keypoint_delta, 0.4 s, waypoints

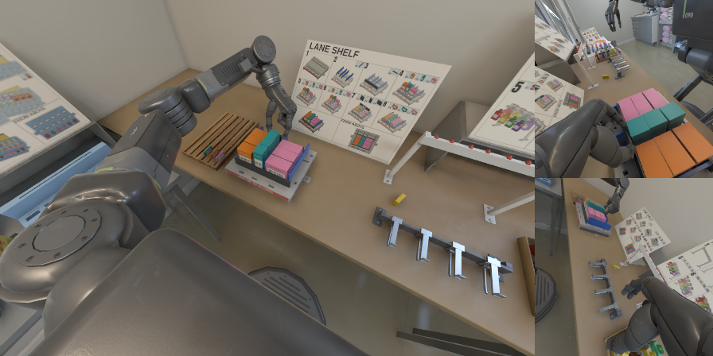R 485 290 -31, 0 100 1, -27 -1 96, 79, tips 15 0 124, 24 94 126, 6 94 125, -10 40 66, -21 39 60. L 20 388 447, -20 92 -33, -86 0 51, 19, tips 15 -23 124, 15 -70 126, 6 -45 62, -10 -43 56, -22 -42 50. Base. Head 29 52. Camera 498, -2 82 57, 100 3 0

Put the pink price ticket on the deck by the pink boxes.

R500500500501500496499500505t500500500i500500500m500500500r500500500l500500499 L500500500496500502504500497t500503500i500497500m500500500r500500500l500500500 B500500500
